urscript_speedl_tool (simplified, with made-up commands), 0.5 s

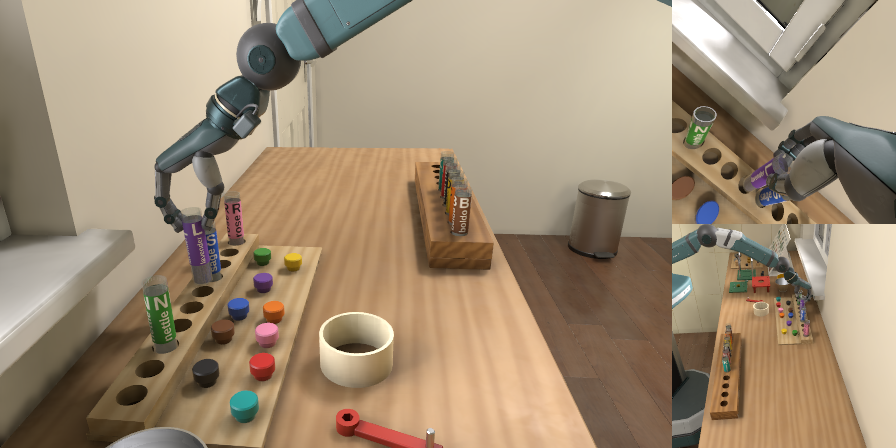R -195 254 622, 0 100 0, -99 0 11, 19, tips 16 30 124, 24 65 125, 7 63 125. Base. Camera 394, -1 39 92, 100 1 0

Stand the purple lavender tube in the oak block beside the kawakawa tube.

speedl(in_tool([-0.113, -0.149, -0.043, 0.00, -0.01, 0.18]), a=5)
rq_move(243)
set_thumb([0.000, 0.000, 0.000])
set_index([0.000, 0.000, 0.000])
set_middle([0.000, 0.000, 0.000])
set_base([0.000, 0.000, 0.000])
